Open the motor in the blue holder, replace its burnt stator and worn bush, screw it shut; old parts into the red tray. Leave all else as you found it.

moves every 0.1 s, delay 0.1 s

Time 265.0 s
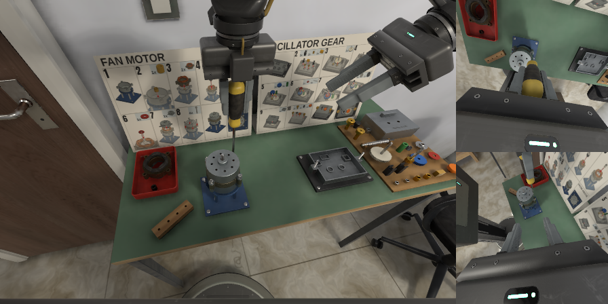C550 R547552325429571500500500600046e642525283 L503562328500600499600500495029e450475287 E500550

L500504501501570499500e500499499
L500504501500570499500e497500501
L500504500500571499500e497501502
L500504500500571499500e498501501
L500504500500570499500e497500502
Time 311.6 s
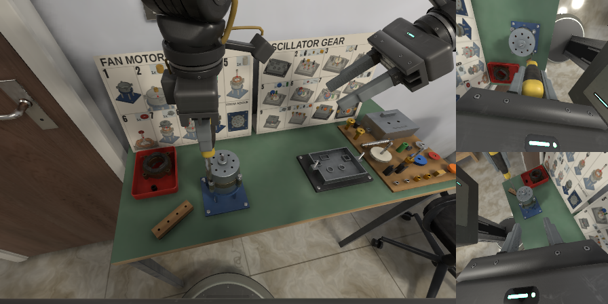C550 R547552325429571500500500600046e642525283 L490563308500600500507500400029e429475290 E500550

L500480500501480500500
L500473500501463500500e498491487
L500475500501449500500e499493490
L499487503500440500500
L498494510500438500500
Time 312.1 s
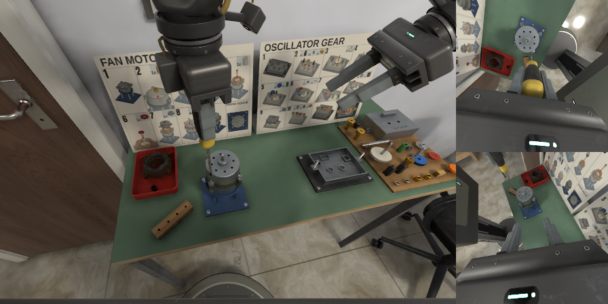C550 R547552325429571500500500600046e642525284 L490555308500600501555501417029e428473287 E500550

L497498513499437500500
L497500514500437500500e501507510
L497500513500437500500e502507510
L497500514500437501500e502507510
L497500514500438500500e501508511
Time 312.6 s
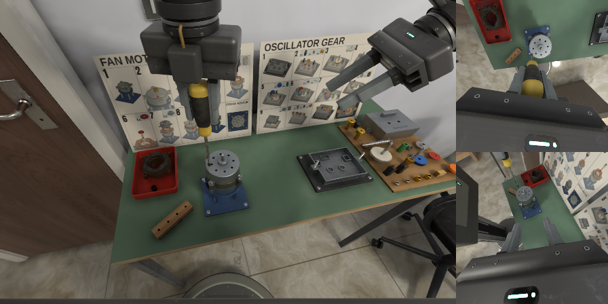C550 R547552325429571500500500600046e642525283 L489554314500600500600500504029e428477292 E500550

L497500515500438500500e502504506
L497500515500437500500e502502503
L496499514500437500500e502501502
L497500513500437500500e502501501
L497501512500438500500e501503503
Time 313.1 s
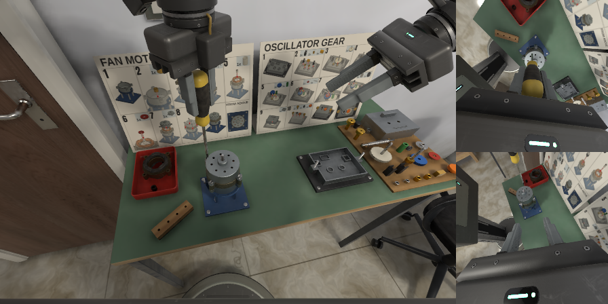C550 R547552325429571500500500600046e642525283 L487554320500600499549500587029e428478294 E500550

L498504510500437500500e502502502
L498506506500438500500e500504505
L499508503500441500500e498507508
L499510500500446500500e498505506
L499512500500460500500e499503504
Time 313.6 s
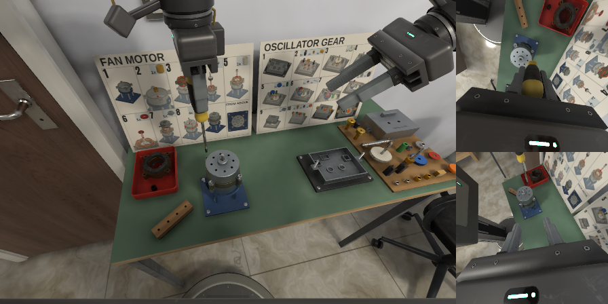C550 R547552325429571500500500600046e642524283 L487556324500600500454501589029e428481296 E500550

L500512500500475500500
L500508500500489500500
hold
hold
hold
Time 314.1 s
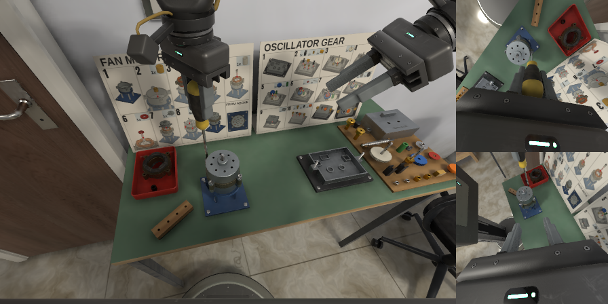C550 R547552325429571500500500600046e642525283 L487560324500600500429500570029e428482298 E500550

L500500499
L500502499
L500505499
L500508499500504500500
L499506499500525500500
L499504499500549500500
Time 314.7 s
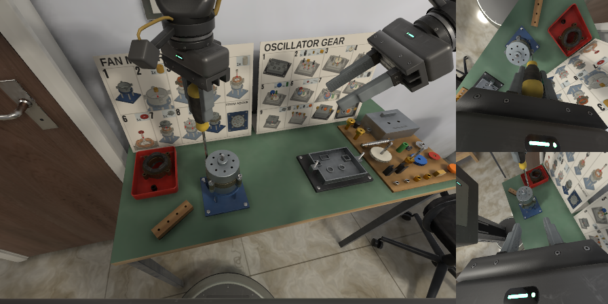C550 R547552325429571500500500600046e642525283 L487562324500600500431500573029e428482298 E500550

L499503500499565500500e503493492
L499503501499569501500
L500503501500570501500
L500503500500570501500e506491490
L500503500500570500500
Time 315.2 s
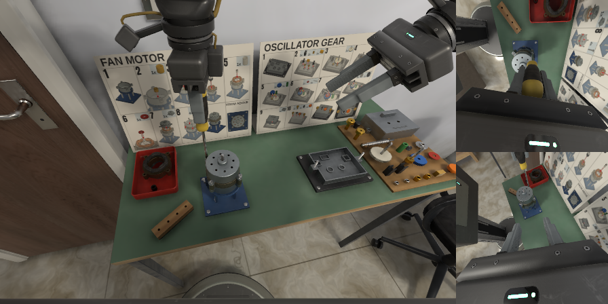C550 R547552325429571500500500600046e642525283 L486562324500600500527500596029e429478294 E500550

L500503500500570500500e506491488
L500503501500571500500
L500503501500570500500
L500503501500570500500e507492489
L501503500501570500500
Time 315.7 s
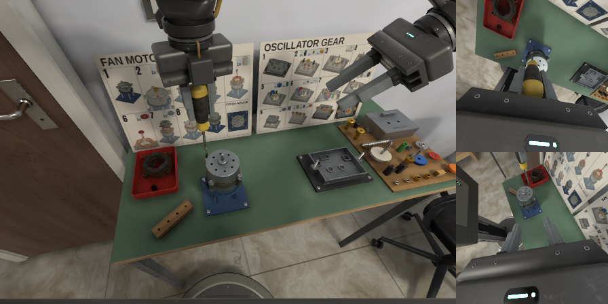C550 R547552325429571500500500600046e642525283 L486562324500600500598500517029e432474289 E500550

L501503500501570500500
L501503500501570500500e501498498
L500503501500569499500
L500503501499570499500e497502503
L500503501499570499500
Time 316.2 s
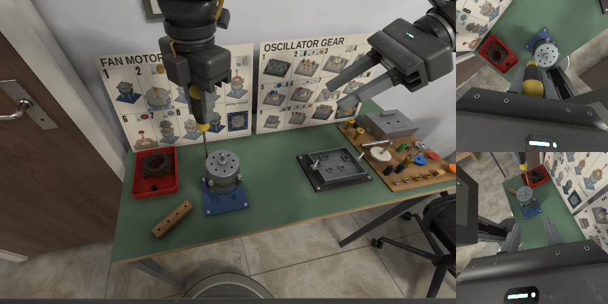C550 R547552325429571500500500600046e642525283 L486562324499600500558501419029e434473286 E500550

L501503500500570499500e498502503
L501503499500570499500
L501503499500570499500e497503504
L500501500499570499500
L500498500499562500500e496503504
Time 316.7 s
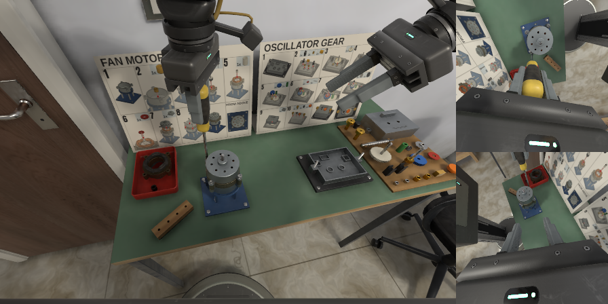C550 R547552325429571500500500600046e642525283 L487562324500600501452500412029e434472286 E500550

L500497500499520499500
L501496500500473500500
L500497500500441499500
L500498500500433500500
L499499500500431500500
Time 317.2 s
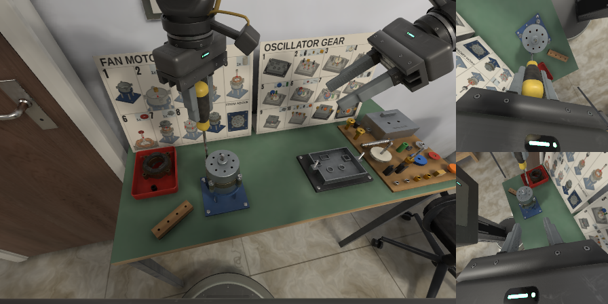C550 R547552325429571500500500600046e642524283 L487561324501600500461500408029e431475290 E500550

L500500500500431500500e497507510
L500500500500431500500
L500500500500431500500
L500500500500431500500
L499500500500431500500e498508509
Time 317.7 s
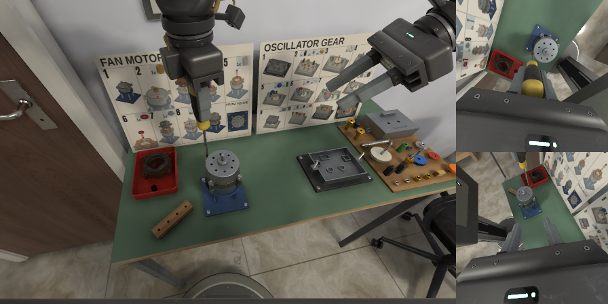C550 R547552325429571500500500600046e642525283 L487561324500600500566500425029e428479295 E500550

L499500500500431500500e500504505
L500500500500430500500
L500500499500431500500
L500500499500431500500e499508509
L499500500500431500500e501502502
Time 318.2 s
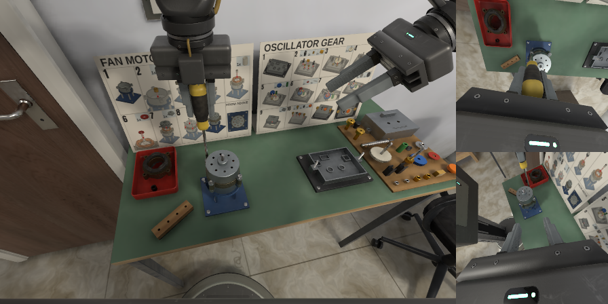C550 R547552325429571500500500600046e642525283 L486561324500600501596500527029e428483299 E500550

L500500500500431500500e502500500
L500499499500431500500e501501501
L500499499500431500500e501500500
L500500500499431500500e500501501
L500500500499431500500e500498498
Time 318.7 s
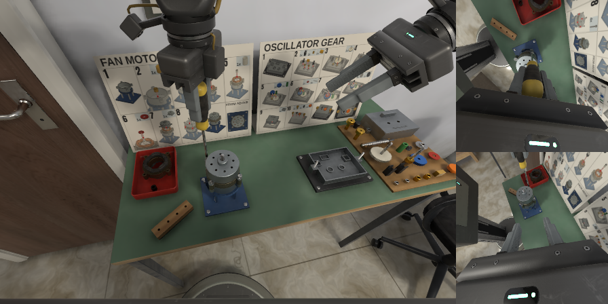C550 R547552325429571500500500600046e642525283 L486561324499600500517500599029e428483299 E500550

L500500500500431500500e499500500
L500499500500435500500
L500500499500456500500
L499500500500479500500
hold
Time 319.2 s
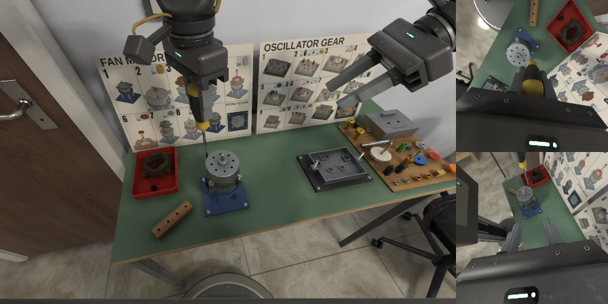C550 R547552325429571500500500600046e642525283 L487561324500600499430500572029e428484300 E500550

hold
hold
hold
L501500500
L501504500
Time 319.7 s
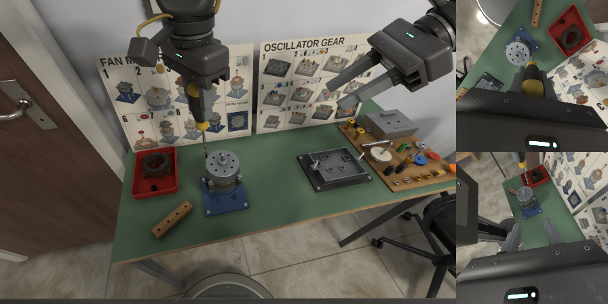C550 R547552325429571500500500600046e642525283 L487561324500600500429500571029e428484300 E500550

L501507500
hold
hold
L499503500
hold
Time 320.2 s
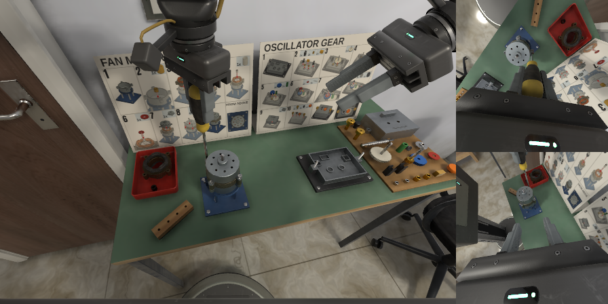C550 R547552325429571500500500600046e642525283 L487562324499600500429500571029e428485301 E500550

hold
L499503500500525500500e500497496
L499503499500550500500
L499503499500567500500e501491491
L499503500500569500500
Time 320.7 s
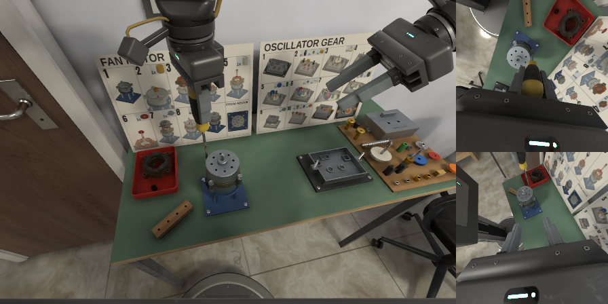C550 R547552325429571500500500600046e642525283 L487562324500600501472500596029e428483299 E500550

L499503501499569501500
L499503501500570501500e505492490
L500503501500570501500
L499503500500570500500
L500503501500570500500e505491490
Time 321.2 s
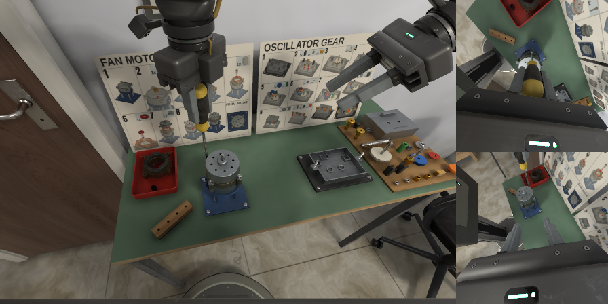C550 R547552325429571500500500600046e642525283 L486562324500600500574500568029e429479295 E500550

L500503501500571500500
L500503501501571500500
L500503501501570500500e506492489
L500503501500569500500
L501503501500570500500
